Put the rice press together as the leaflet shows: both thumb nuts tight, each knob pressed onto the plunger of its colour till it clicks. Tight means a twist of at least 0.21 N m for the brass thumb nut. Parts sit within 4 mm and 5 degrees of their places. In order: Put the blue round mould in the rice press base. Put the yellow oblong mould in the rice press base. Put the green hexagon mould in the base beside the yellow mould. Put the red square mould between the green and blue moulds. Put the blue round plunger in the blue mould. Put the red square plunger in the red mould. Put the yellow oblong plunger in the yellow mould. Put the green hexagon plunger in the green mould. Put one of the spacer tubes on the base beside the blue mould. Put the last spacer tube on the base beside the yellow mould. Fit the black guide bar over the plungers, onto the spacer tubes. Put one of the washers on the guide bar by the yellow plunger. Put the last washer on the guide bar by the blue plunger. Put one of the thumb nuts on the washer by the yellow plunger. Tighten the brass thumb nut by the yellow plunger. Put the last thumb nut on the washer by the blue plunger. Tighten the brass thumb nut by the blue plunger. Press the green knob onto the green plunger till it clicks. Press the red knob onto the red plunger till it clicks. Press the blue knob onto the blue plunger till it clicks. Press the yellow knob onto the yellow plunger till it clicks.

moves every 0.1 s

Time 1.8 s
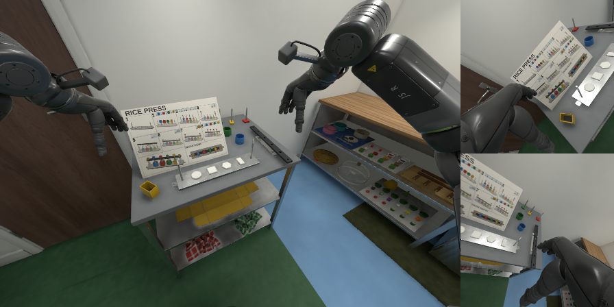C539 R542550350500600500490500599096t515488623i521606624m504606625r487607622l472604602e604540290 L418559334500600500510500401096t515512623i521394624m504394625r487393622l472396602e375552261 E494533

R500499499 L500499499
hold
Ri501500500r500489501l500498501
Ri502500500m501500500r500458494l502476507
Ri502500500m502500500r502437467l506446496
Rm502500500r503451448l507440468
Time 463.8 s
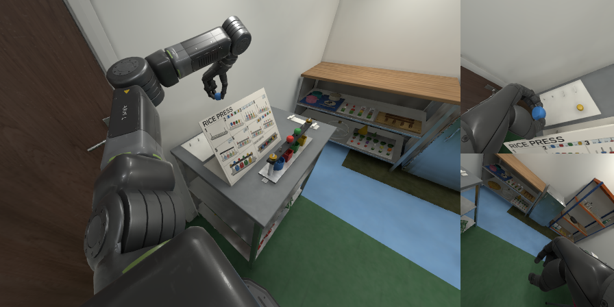C543 R644550227500600500576499565012t514528625i515566626m506543574r490541566l478539560e610546148 L482563401506600502588496453019t515469623i524435625m505435624r490458556l478458551e441530343 E550541

L548491480498514499500e521487501
L548505477497511499500t501476491r500499500e523490502
L546517476498508500500e524496503
L544525475499507500500e524500504
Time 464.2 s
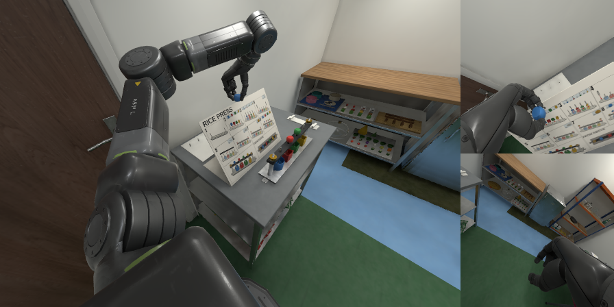C543 R644550227500600500576499565012t514528625i515566626m506543574r490541566l478539560e610546148 L504563391507600498577494437019t515469623i524435625m505435625r490457556l478458551e450526344 E550541

L541530475499506501500
L539532475500505501500
L538534475502504501500
L538534476504504500500t502477492
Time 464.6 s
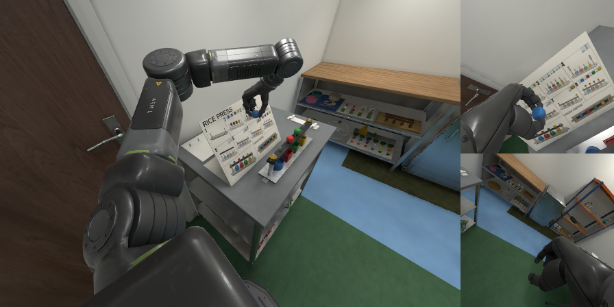C543 R644550227500600500576499565012t514528625i515566626m506543574r490541566l478539560e610546148 L521577381504600499572496431019t515469623i524435625m505435625r490457556l478458551e461528345 E550541

L538534476505503501500e534504500
L538534475506502502500
L538530476505499503500
L537527478503496504500
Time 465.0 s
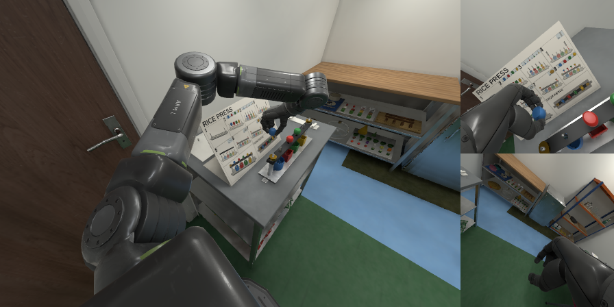C543 R644550227500600500576499565012t514528625i515566626m506543574r490541566l478539560e610546148 L538591371501600506571504429020t515470623i524436625m505435624r490457556l478458551e478531345 E550541

L529523484501495503500t502477492i498513495m501511495
L516522490
L505515496500499500500
L499506500
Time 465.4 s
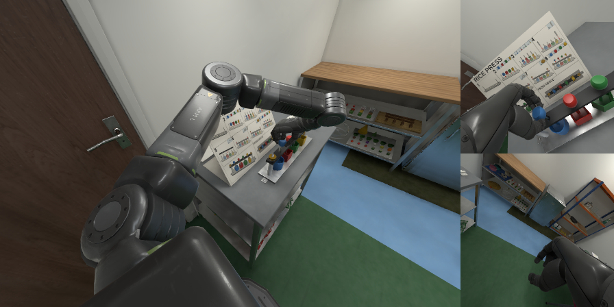C543 R644550227500600500576500565012t514528625i515566626m506543574r490541566l478539560e609546148 L546600367497600507574507433020t514470623i524436625m506435624r490457556l478458551e490536343 E550541

Lt502475491i497514495m500512495
L499499500
hold
L499500500
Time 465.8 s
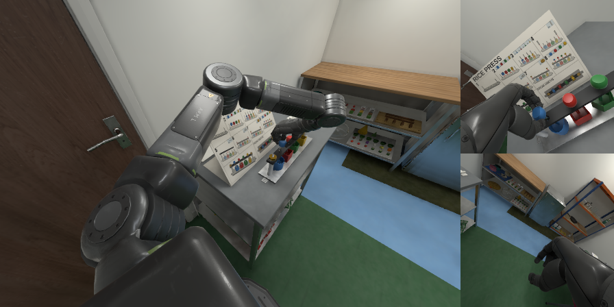C543 R644550227500600501576499565012t514528625i515566626m506543574r490541566l478539560e609546148 L546601367498600507574507433020t514470623i524436625m507435624r490457556l478458551e490536343 E550541

L499503501499500500500
L498506501498500500500
L498507501e502501500
L498508501
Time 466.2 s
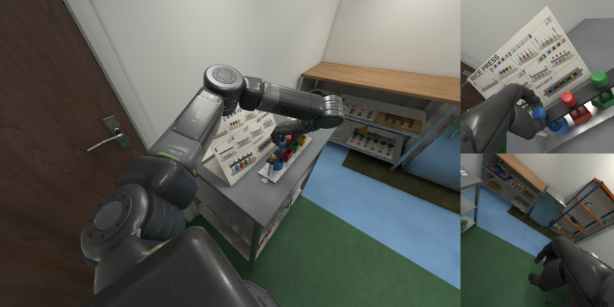C543 R644550227500600500576499565012t514528625i515566626m506543574r490541566l478539560e609546148 L546603367498600505574505433020t514470623i524436625m507435624r490457556l478458551e490537343 E550541

L499508500
L499507500t504475490m499512495
L499504500
hold
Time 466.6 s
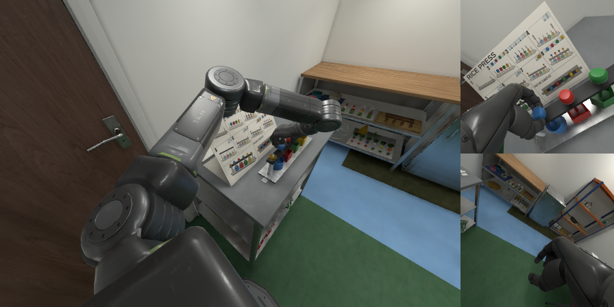C543 R644550227500600501576499565012t514528625i515566626m506543574r490541566l478539560e609546148 L546606367497600506574506433020t515470623i524436625m506435624r490457556l478458551e491538343 E550541

Lt503474490i498515495m500513495
Lt503473489i498516494m500514494
hold
hold
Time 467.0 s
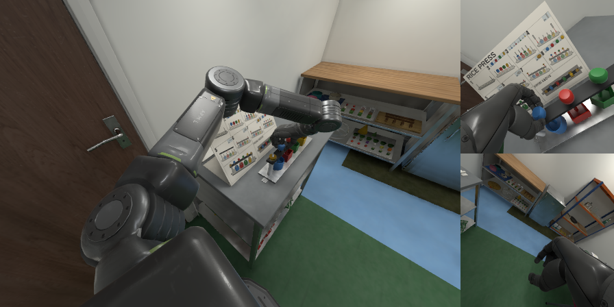C543 R644550227500600501576499565012t514528625i515566626m506543574r490541566l478539560e609546148 L546606367498600506574506433019t515469623i524436625m506435624r490457556l478458551e491538343 E550541

Lt503474490
L498500501
L497500501
Lt503475490i497515495m500513495
hold
L499500500
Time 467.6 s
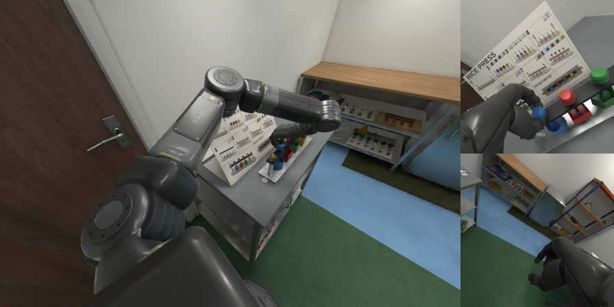C543 R644550227500600501576499565012t514528625i515566626m506543574r490541566l478539560e609546148 L546606368498600506574506433019t515470623i524436625m506435624r490457556l478458551e490538344 E550541

hold
L499501500t503470487i497518493m500515493
L499504500t503468486m500516493
L499506500i497519493
L498508500
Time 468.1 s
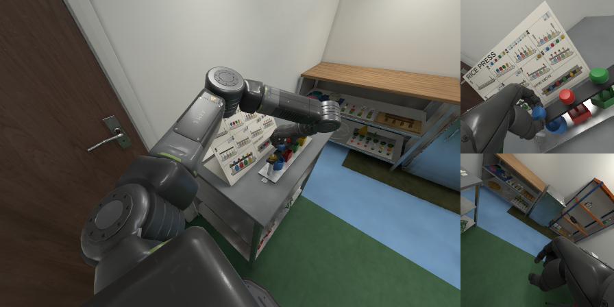C543 R644550227500600501576499565012t514528625i515566626m506543574r490541566l478539560e610546149 L546606368498600506574506433019t515469623i524436625m506435624r490457556l478458551e491538344 E550541

R499499501 L498510501
L498512501
L498513501499500501500t504468485i497517494
hold
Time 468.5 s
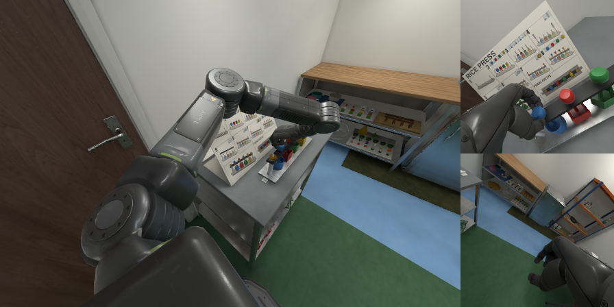C543 R644550227500600501576499565012t514528625i515566626m506543574r490541566l478539560e610546149 L546607368498600507574506433019t515469623i524436625m506435624r490457556l478458551e491539344 E550541

hold
hold
L498507501
L498503501
L499499501
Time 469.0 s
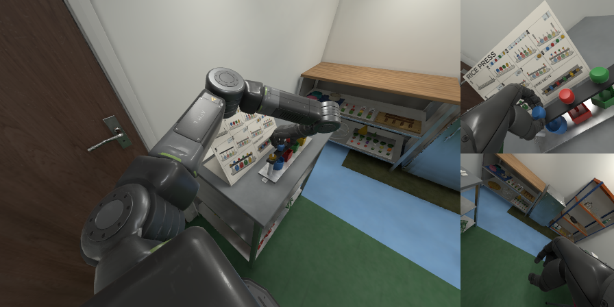C543 R644550227500600501576499565012t514528625i515566626m506543574r490541566l478539560e610546149 L546606368497600506574506433019t515469623i524436625m507435624r490457556l478458551e491539344 E550541

L499496501
L499498500
L499501500
hold
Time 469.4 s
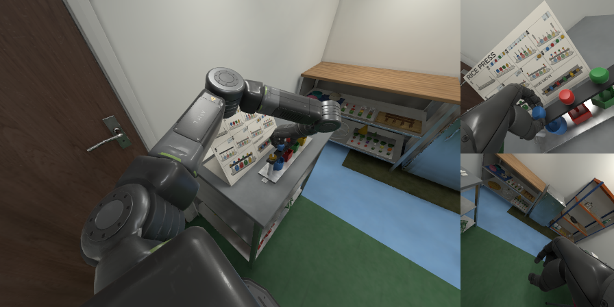C543 R644550227500600501576499565012t514528625i515566626m506543574r490541566l478539560e609546148 L546606367497600506574506433019t515469623i524435625m507435624r490457556l478458551e491539343 E550541

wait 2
Lt503475491i498513496m499512495
L498501500t501491498i499505499m500504499
Lt500501500i500499500m500499500
Lt500501500i500499500
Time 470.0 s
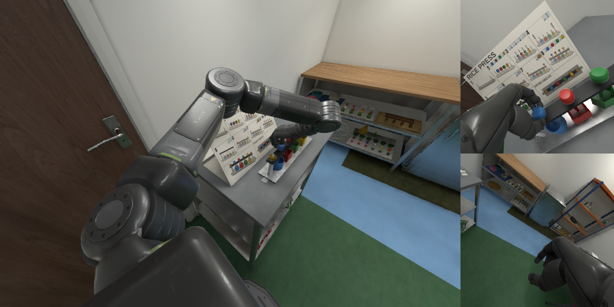C543 R644550227500600501576499565012t514528625i515566626m506543574r490541566l478539560e610546149 L546606368497600506574506433021t515471623i525435625m506434625r490457556l478458551e491539344 E550541

Lt500501500i500498500m500498500
Lt500501500i500498500m500498500
Lt500506500i499494500m500494500r500501501l500501501
Lt500508500i499494500m500493500r500500503
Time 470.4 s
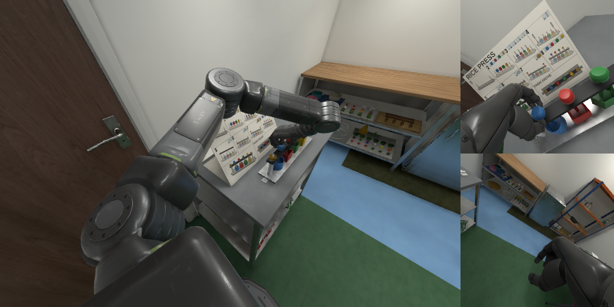C543 R644550227500600500576500565012t514528625i515566626m506543574r490541566l478539560e609546148 L546607367497600505574506433028t515473623i524431625m506430624r490457556l478459551e491539343 E550541

Lt500506501i499497500m500496501r500502506l501502505
Li500499500m500500501r500501503l501501504
Lr500503504
Lr500502504l500500502
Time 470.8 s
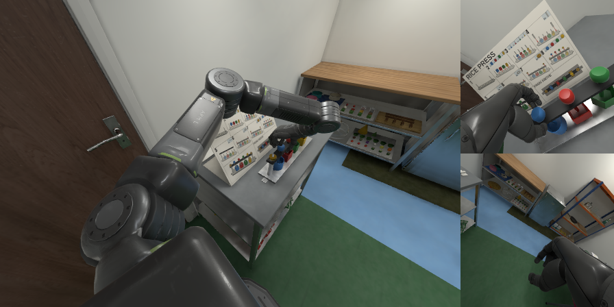C543 R644550227500600501576499565012t514528625i515566626m506543574r490541566l478539560e609546148 L546607367497600505574506433037t515480624i524427625m506427625r490459561l479460555e491539343 E550541

hold
Ll500500502
Lr500499501l500500502
Lr500499501
L499492500
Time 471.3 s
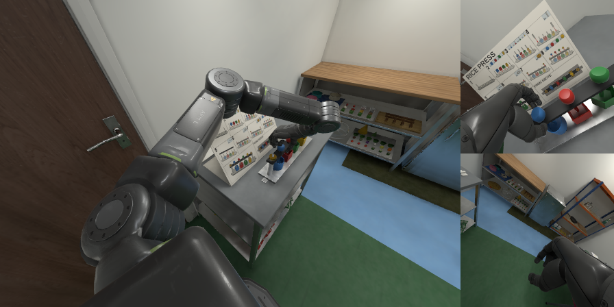C543 R644550227500600501576499565012t514528625i515566626m506543574r490541566l478539560e609546148 L546607367497600505574506433037t515480624i524427625m506427625r490460565l478460558e491539343 E550541

L499478500500501500500l501500501e497487499
L499462500500505500500e492477497
L498450499500511500500
L498445499499516500500
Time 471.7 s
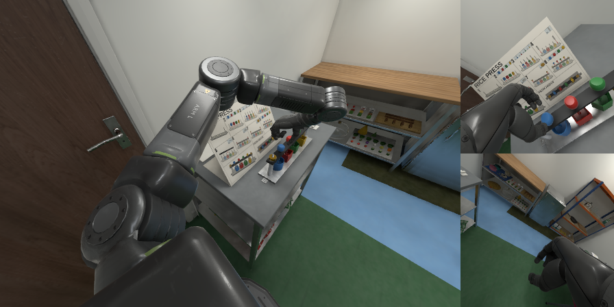C543 R644550227500600500576500565012t514528625i515566626m506543574r490541566l478539560e609546148 L546593367497600506568506427037t515480624i524427625m506427625r490460566l479460559e487531343 E550541

L499441500499517500500e482473496
L498442501499517500500e481466491
L496445503500518500500e479468491
L492447507500519499500t500503500i500497500m500497500e474475494
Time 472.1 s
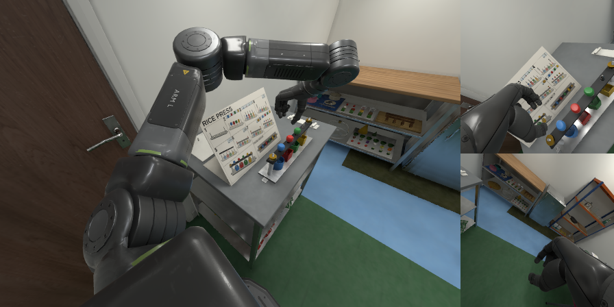C543 R644550227500600501576499565012t514528625i515566626m506543574r490541566l478539560e609546148 L545569368499600505548505412037t515480624i524427625m506427625r490460566l479460559e479518340 E550541

L486454511499519500500
L479464518499519500500
L475473523500519500500m500499500
L470482528500520500500
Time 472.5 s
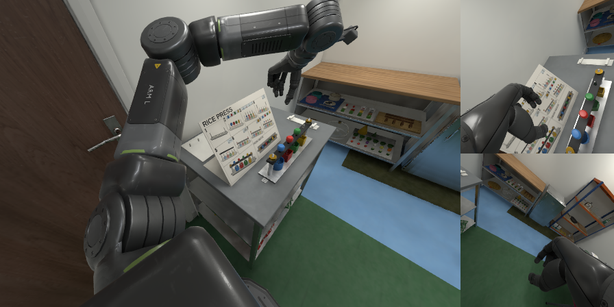C543 R644550227500600501576499565012t514528625i515566626m506543574r490541566l478539560e610546148 L538554375500600504521504402043t515482624i524425625m506425625r490460566l479460559e465515340 E550541

L466490532499519500500e456513504
L462495535499519500500e456517503
L459497537500519501500e457521502
L458498538500520500500e461522501
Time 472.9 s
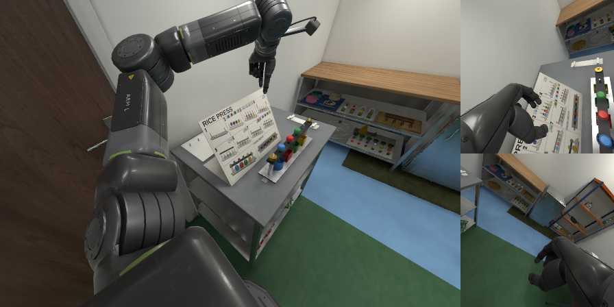C543 R644550227500600501576499565012t514528625i515566626m506543574r490541566l478539560e610546148 L523551389501600503494503400043t515482624i524424625m506424625r490460566l479460559e447522341 E550541

L458499539500520500500e465522499
L458499539500520500500e473520499
L459499538500519501500e479517498
L460500537500519501500e486513499
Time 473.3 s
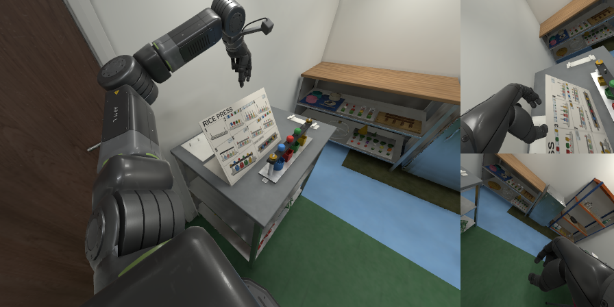C543 R644550227500600500576499565012t514528625i515566626m506543574r490541566l478539560e610546148 L506551405501600502466502406043t515482624i524424625m506424625r490460566l479460559e435530341 E550541

L461502536500520500500e492510500
L464505534500520500500e497507500
L468510530500519500500
L473519525501520501500
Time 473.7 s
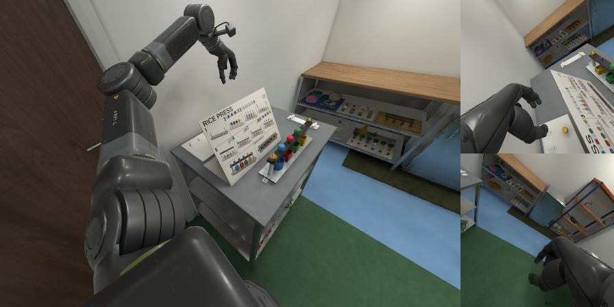C543 R644549227500600501576499565012t514528625i515566626m506543574r490541566l478539560e610546148 L491553419502600500441501419043t515482624i524424625m506424625r490460566l479460559e434533341 E550541

L477531521501520501500
L483539516501518501500
L490544509500516501500
L495541504500513501500
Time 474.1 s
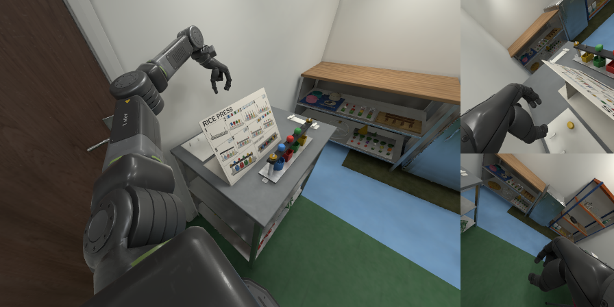C543 R644550227500600500576499565012t514528625i515566626m506543574r490541566l478539560e610546148 L483569426500600500422500438043t515482624i524424625m506424625r490460566l479460559e437539343 E550541

L498531501500510500500
L500518499501506500500
L500506498
hold
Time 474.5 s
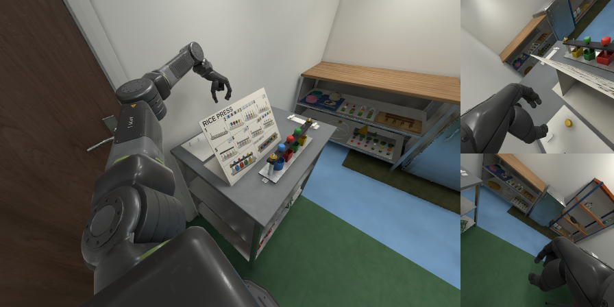C543 R644550227500600500576499565012t514528625i515566626m506543574r490541566l478539560e610546148 L483578427500600500416500446043t515482624i524424625m506424625r490460566l479460559e437542344 E550541

hold
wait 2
L500499499
L501499498
hold
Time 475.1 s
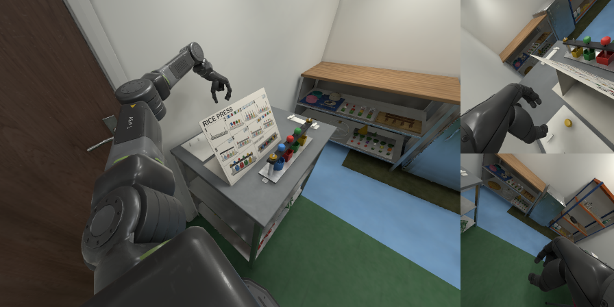C543 R644550227500600500576499565012t514528625i515566626m506543574r490541566l478539560e610546148 L483578427500600501416500446043t515482624i524424625m506424625r490460566l479460559e437542344 E550541

L501498498
hold
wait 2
R500502499 L500501499
R501509499e503514504 L501509499499500500500e503518503
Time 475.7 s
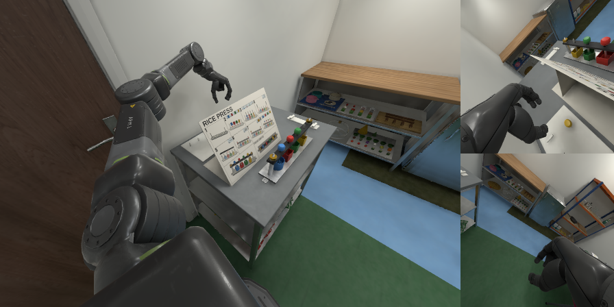C543 R644550227500600500576499565012t514528625i515566626m506543574r490541566l478539560e610546148 L483578427500600501416500445043t515482624i524424625m506424625r490460566l479460559e436542344 E550541

R501518500e506527507 L501518500e504535505
R502527501499500501500e508536509 L500526501e503546506
R501528501e507535506 L501527500e501546505
R501529499e505534503 L501529499500500501500e501543504
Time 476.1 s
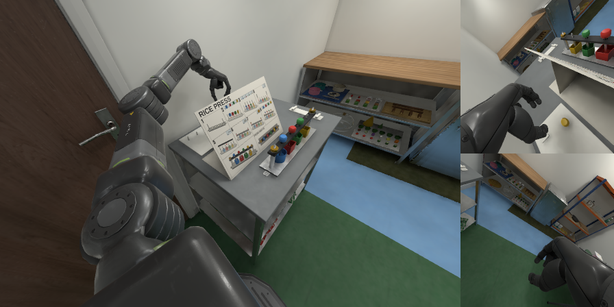C545 R641550225500600500576500565012t514528625i515566626m506543574r490541566l478539560e609549148 L480579424500600499416499445043t515482624i524424625m506424625r490460566l479460559e433549343 E550541

R500524498e505530502 L500523499e501536504
R499520497e506528504 L500518498e502534504
R498514497e507527507 L499512498501500499500e503535504
R498507498501500500500e506520507 L499506498e504529504
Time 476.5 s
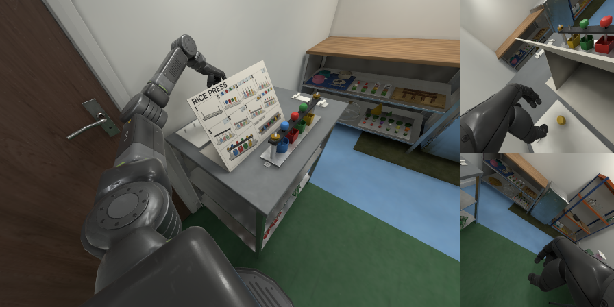C546 R637548221500600500576500565012t514528625i515566626m506543574r490541566l478539560e608551146 L475577420499600500417499445043t515482624i524424625m506424625r490460566l479460559e430554340 E550541

R499500498e503509504 L499499498e504514503
hold
hold
hold
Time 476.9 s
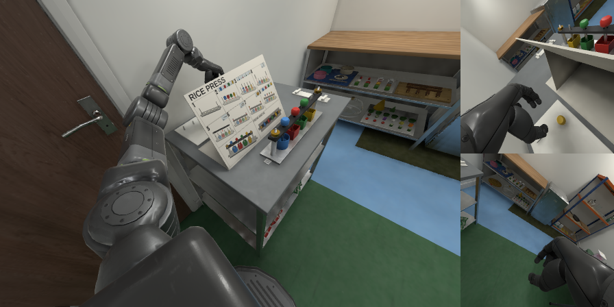C546 R635546220500600501576499565012t514528625i515566626m506543574r490541566l478539560e607550146 L473575419500600500417500445043t515482624i524424625m506424625r490460566l479460559e429555340 E550541

hold
R500488498 L499511501
R499476496e503487508 L497524502
R498473496499500499500e502482507 L494537504
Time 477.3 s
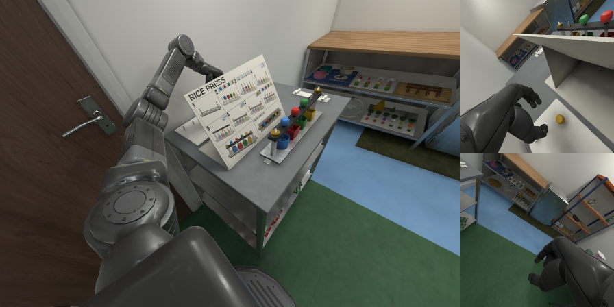C546 R635543220500600501576500565012t514528625i515566626m506543574r490541566l478539560e608548148 L473578419500600500417500445043t515482624i524424625m506424625r490460566l479460559e428556340 E550541

R498477496e500483503 L495545504500501499500
R499487497 L501542501
L507535498
L511525495
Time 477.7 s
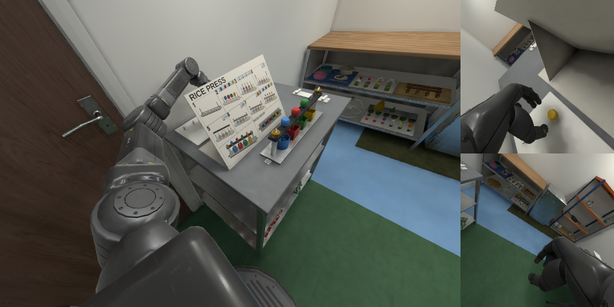C546 R635536219501600500576500565012t514528625i515566626m506543574r490541566l478539560e608544149 L473597420500600500416500446043t515482624i524424625m506424625r490460566l479460559e426561338 E550541

L511517495
L506508496
hold
hold
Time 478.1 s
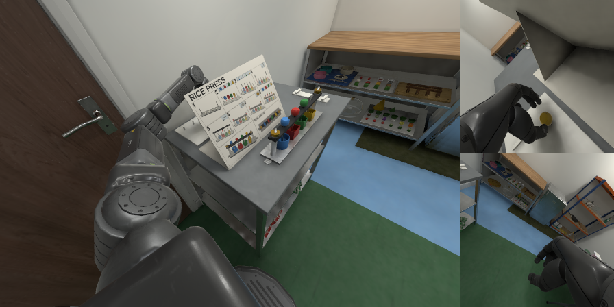C546 R635536219501600500576500565012t514528625i515566626m506543574r490541566l478539560e608544149 L476603419500600500416500446043t515482624i524424625m506424625r490460566l479460559e425562337 E550541

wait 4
L500497499
hold
hold
hold
